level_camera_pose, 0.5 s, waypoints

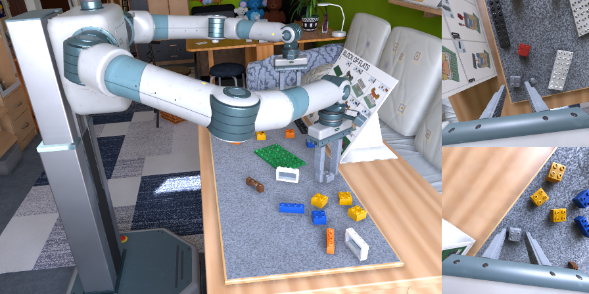R 272 597 930, 0 100 0, -83 0 -56, 52. L 254 558 1484, 0 100 0, -100 0 1, 52. Base. Camera 630, -3 47 88, 100 6 0
R568649482500600500417500444052 L564639621500600500400500501052 B500500500

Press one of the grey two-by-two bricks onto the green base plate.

R568649482500600500417500444000 L564640621
